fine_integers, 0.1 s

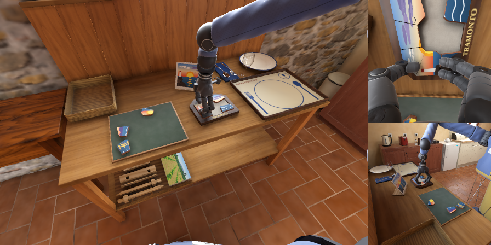R 767 -133 31, 0 0 -100, -97 -25 0, 40, tips 0 -32 159, 15 30 160, -15 31 160. Camera 135 -9 626, 66 -3 -75, -5 -100 0
76659,-13327,3085,-24839,19142,8,4037,0,-3230,15934,1517,2970,16032,-1517,3142,16029

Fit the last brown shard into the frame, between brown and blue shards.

76664,-13311,3035,-24845,19135,21,4629,0,-3517,15920,1517,3261,16026,-1517,3435,16024
